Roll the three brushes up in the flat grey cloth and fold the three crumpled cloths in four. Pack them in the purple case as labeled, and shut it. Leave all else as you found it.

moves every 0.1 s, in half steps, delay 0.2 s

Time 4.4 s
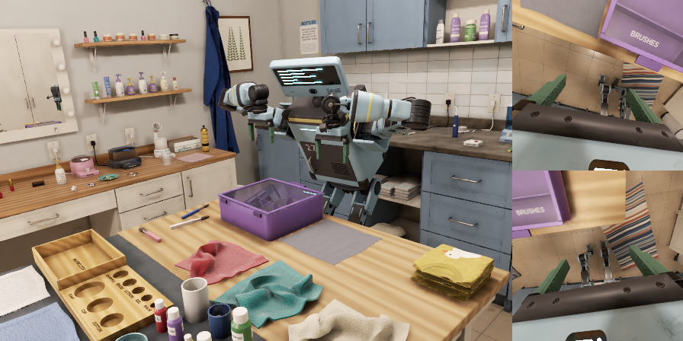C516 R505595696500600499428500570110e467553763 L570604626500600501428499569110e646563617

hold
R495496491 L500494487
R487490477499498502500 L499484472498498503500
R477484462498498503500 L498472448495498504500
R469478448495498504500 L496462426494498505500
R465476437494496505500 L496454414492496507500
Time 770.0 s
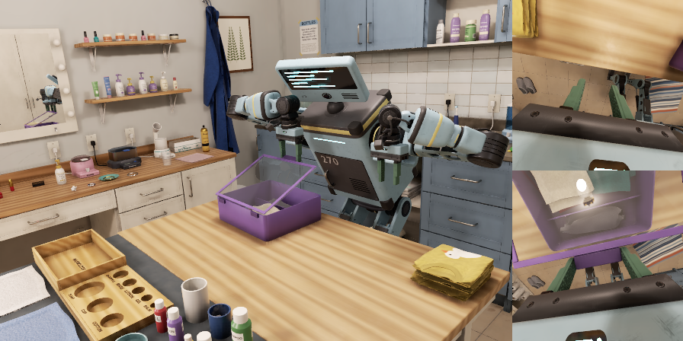C516 R532604637500600500439500579080e482555696 L605610566500600500439500579045e676583551

R509532507
R508532506
R508532506
R508532506e499506494
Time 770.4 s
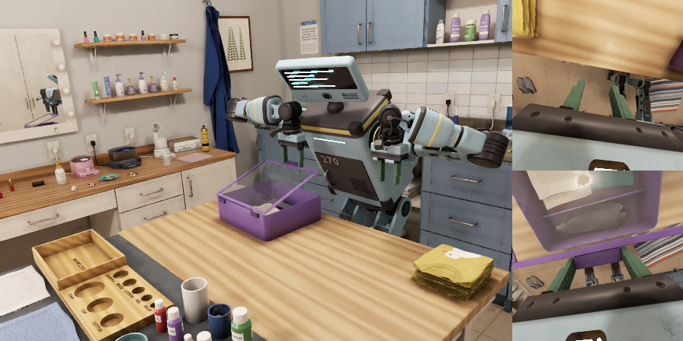C516 R534610639500600500439500579080e481558695 L606610566500600500439500579045e676583551

R508532506
R508532506
R506532505
R506532505
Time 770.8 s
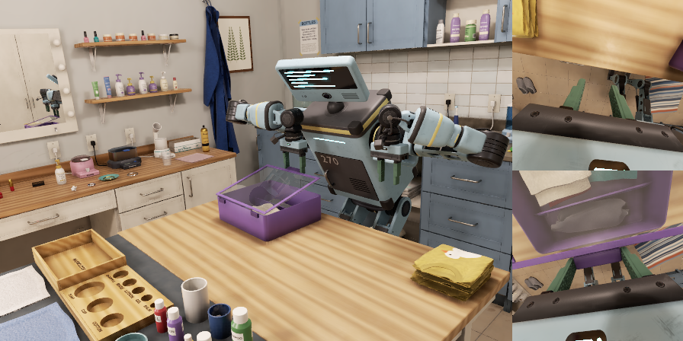C516 R536617640500600500439500579080e480561694 L605610566500600500439500579045e676583551

R506532505
R506534505
R505534504
R505526504
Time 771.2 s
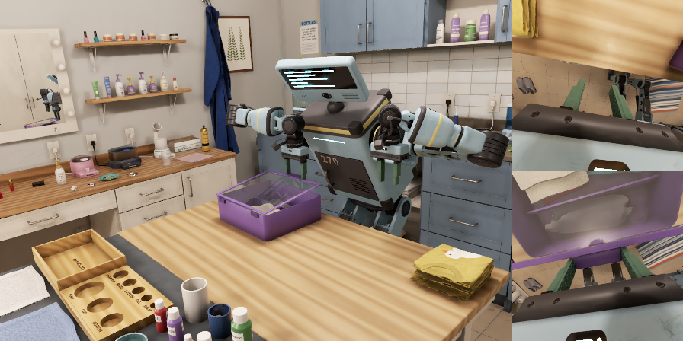C516 R537624641500600500439500579080e479564693 L605610566500600500439500579045e676583551

R505518504
R503510502
hold
R503504502
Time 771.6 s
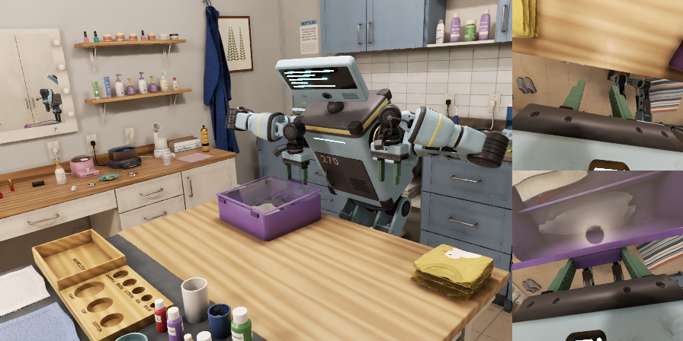C516 R537630641500600500439500579080e479567692 L605610566500600500439500579045e676583551

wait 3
R503504502
R503506502
hold
R503508502
hold
R503510502
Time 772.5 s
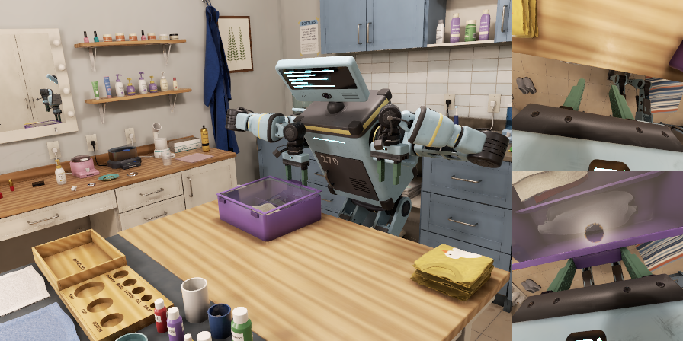C516 R537630641500600500439500579080e479568692 L605610566500600500439500579045e676583551

hold
R503510502
R503512502
hold
